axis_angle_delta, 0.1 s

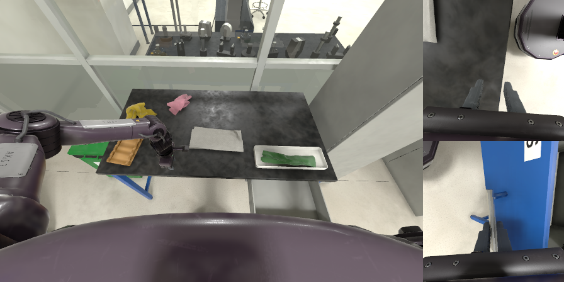R 140 -401 701, 67 0 -74, 74 -3 67, 10. L 446 194 892, 0 0 -100, -100 3 0, 36. Base. Head 0 58. Camera 124 -1 1622, 53 0 -85, 0 -100 0

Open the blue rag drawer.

right position: -0.6 0.0 0.0; rotation: 0.61 0.40 -0.68 0.2; gripper: 0.0
left position: 0.0 0.0 0.0; rotation: -0.64 -0.77 0.03 0.1
